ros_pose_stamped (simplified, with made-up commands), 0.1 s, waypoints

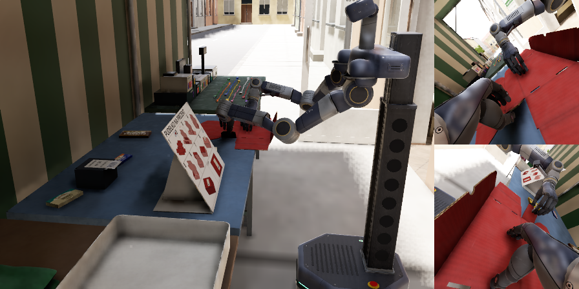R 520 -311 815, 2 3 -100, 14 99 3, 96, tips 15 -12 122, 21 105 125, 4 106 125, -13 107 122, -28 105 102. L 608 -91 849, 8 -37 -93, -3 93 -37, 22, tips 15 -29 124, 21 -66 125, 4 -65 125, -12 -66 122, -28 -67 109. Base. Camera 318 1761 1398, 18 -93 -31, -98 -18 -1
right_pose: {position: {x: 0.5202, y: -0.3111, z: 0.8149}, orientation: {x: 0.068, y: 0.998, z: 0.014, w: 0.011}}
right_gripper: {position: 0.0960}
right_thumb: {thumb_x: 0.0151, thumb_y: -0.0119, thumb_z: 0.1224}
right_index: {index_x: 0.0207, index_y: 0.1048, index_z: 0.1245}
right_middle: {middle_x: 0.0039, middle_y: 0.1062, middle_z: 0.1251}
right_ring: {ring_x: -0.0126, ring_y: 0.1070, ring_z: 0.1219}
right_little: {little_x: -0.0283, little_y: 0.1046, little_z: 0.1021}
left_pose: {position: {x: 0.6076, y: -0.0915, z: 0.8494}, orientation: {x: -0.022, y: 0.981, z: -0.187, w: 0.039}}
left_gripper: {position: 0.0217}
left_thumb: {thumb_x: 0.0154, thumb_y: -0.0287, thumb_z: 0.1243}
left_index: {index_x: 0.0210, index_y: -0.0657, index_z: 0.1251}
left_middle: {middle_x: 0.0042, middle_y: -0.0652, middle_z: 0.1255}
left_ring: {ring_x: -0.0124, ring_y: -0.0657, ring_z: 0.1217}
left_little: {little_x: -0.0277, little_y: -0.0673, little_z: 0.1092}
base: {forward: 0.0000, left: 0.0000, turn_left: 0.000}

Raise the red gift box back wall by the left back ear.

right_pose: {position: {x: 0.5195, y: -0.3111, z: 0.7960}, orientation: {x: 0.076, y: 0.997, z: 0.001, w: -0.001}}
right_thumb: {thumb_x: 0.0155, thumb_y: -0.0074, thumb_z: 0.1227}
right_index: {index_x: 0.0207, index_y: 0.1063, index_z: 0.1239}
right_middle: {middle_x: 0.0021, middle_y: 0.1056, middle_z: 0.1271}
right_ring: {ring_x: -0.0126, ring_y: 0.1072, ring_z: 0.1218}
right_little: {little_x: -0.0277, little_y: 0.1048, little_z: 0.1016}
left_pose: {position: {x: 0.6179, y: -0.1172, z: 0.8512}, orientation: {x: -0.011, y: 0.994, z: -0.087, w: 0.069}}
left_gripper: {position: 0.0139}
left_thumb: {thumb_x: 0.0155, thumb_y: -0.0287, thumb_z: 0.1244}
left_index: {index_x: 0.0210, index_y: -0.0606, index_z: 0.1251}
left_middle: {middle_x: 0.0042, middle_y: -0.0577, middle_z: 0.1256}
left_ring: {ring_x: -0.0124, ring_y: -0.0592, ring_z: 0.1217}
left_little: {little_x: -0.0277, little_y: -0.0607, little_z: 0.1092}
